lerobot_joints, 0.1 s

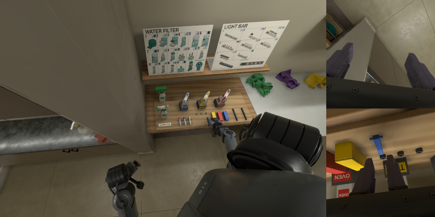R joints -22 -6 61 68 -22 -4 3, 124 -588 908, 50 -50 -71, 70 71 0, 24. L joints -10 7 -30 120 2 -107 29, 309 91 1148, 0 0 -100, 0 100 0, 94. Torso joints 775. Base. Head -50 65. Camera 199 -47 1886, 28 -33 -90, -77 -64 0
{"right_j1.pos": -22.3, "right_j2.pos": -6.0, "right_j3.pos": 61.2, "right_j4.pos": 68.3, "right_j5.pos": -22.4, "right_j6.pos": -4.3, "right_j7.pos": 3.2, "right_grip.pos": 26, "left_j1.pos": -10.4, "left_j2.pos": 7.0, "left_j3.pos": -30.4, "left_j4.pos": 119.8, "left_j5.pos": 2.3, "left_j6.pos": -107.2, "left_j7.pos": 28.9, "left_grip.pos": 100, "t1.pos": 774.6, "forward.pos": 0.0, "left.pos": 0.0, "turn_left.pos": 0.0, "pan.pos": -50.0, "tilt.pos": 64.5}

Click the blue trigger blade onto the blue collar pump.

{"right_j1.pos": -19.7, "right_j2.pos": -3.1, "right_j3.pos": 60.6, "right_j4.pos": 61.4, "right_j5.pos": -20.7, "right_j6.pos": -1.7, "right_j7.pos": 2.1, "right_grip.pos": 26, "left_j1.pos": -10.5, "left_j2.pos": 7.1, "left_j3.pos": -30.4, "left_j4.pos": 119.8, "left_j5.pos": 2.4, "left_j6.pos": -107.2, "left_j7.pos": 28.9, "left_grip.pos": 100, "t1.pos": 774.6, "forward.pos": 0.0, "left.pos": 0.0, "turn_left.pos": 0.0, "pan.pos": -50.0, "tilt.pos": 64.5}
